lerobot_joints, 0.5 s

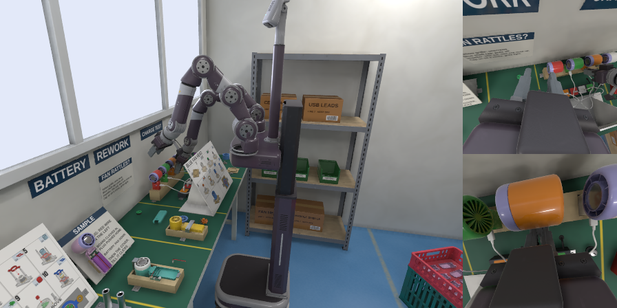R joints -16 43 46 75 39 -10 -25, 516 -87 86, 42 0 -91, 0 -100 0, 11. L joints 17 25 7 130 -54 -33 21, 495 221 316, 67 -25 -70, -35 -94 0, 36. Torso joints 835. Base. Camera -110 1337 744, 19 -92 -33, -98 -20 2
{"right_j1.pos": -15.7, "right_j2.pos": 43.2, "right_j3.pos": 46.3, "right_j4.pos": 74.6, "right_j5.pos": 39.4, "right_j6.pos": -10.5, "right_j7.pos": -25.0, "right_grip.pos": 12, "left_j1.pos": 17.0, "left_j2.pos": 24.6, "left_j3.pos": 7.4, "left_j4.pos": 129.6, "left_j5.pos": -53.8, "left_j6.pos": -32.7, "left_j7.pos": 20.8, "left_grip.pos": 38, "t1.pos": 834.6, "forward.pos": 0.0, "left.pos": 0.0, "turn_left.pos": 0.0}

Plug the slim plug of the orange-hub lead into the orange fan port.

{"right_j1.pos": -15.4, "right_j2.pos": 46.4, "right_j3.pos": 42.2, "right_j4.pos": 74.7, "right_j5.pos": 42.2, "right_j6.pos": -10.2, "right_j7.pos": -27.7, "right_grip.pos": 0, "left_j1.pos": 16.9, "left_j2.pos": 24.9, "left_j3.pos": 7.3, "left_j4.pos": 129.3, "left_j5.pos": -53.9, "left_j6.pos": -32.5, "left_j7.pos": 21.1, "left_grip.pos": 38, "t1.pos": 834.5, "forward.pos": -0.3, "left.pos": 0.0, "turn_left.pos": 0.0}
